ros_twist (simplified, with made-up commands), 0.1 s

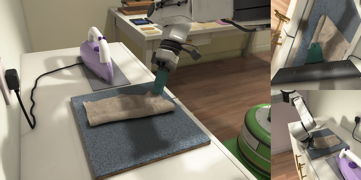R 632 -359 41, 53 11 -84, 82 18 54, 1. Camera 1152 -19 430, -65 -54 -54, -65 76 2

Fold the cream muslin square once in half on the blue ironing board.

twist: {linear: {x: -0.017, y: 0.017, z: -0.012}, angular: {x: 0.00, y: 0.00, z: 0.00}}
gripper: {position: 0.000}
